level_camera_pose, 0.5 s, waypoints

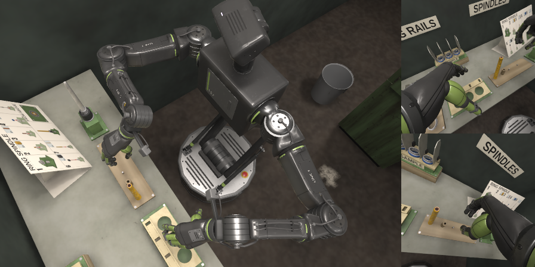R -232 936 317, 2 100 -6, -92 0 -39, 30, tips 15 25 124, 24 71 125, 6 70 125, -10 40 66, -21 39 59. L -14 916 112, -19 90 39, 90 0 44, 96, tips 15 12 123, 21 -106 124, 4 -106 125, -13 -107 122, -28 -104 102. Base. Camera 2005, 4 91 41, 100 -5 0
R442734329502600494408500461030t500500500i500500500m500500500r500500500l500500500 L497729278481590539590500544096t500500500i500500500m500500500r500500500l500500500 B500500500

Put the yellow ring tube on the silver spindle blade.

R449740309501600500410500457031t500498500i500498500 B501500500
